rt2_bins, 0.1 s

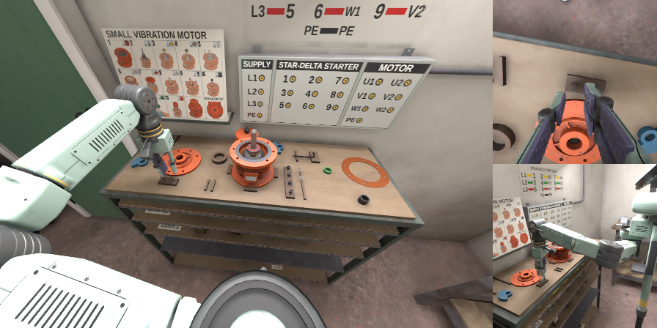R 602 347 82, 0 0 -100, -21 98 0, 26. Base. Head 9 43. Camera 238 13 493, 72 11 -68, 15 -99 0

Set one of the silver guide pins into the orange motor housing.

0 128 127 126 128 128 128 201 128 128 128 128 128
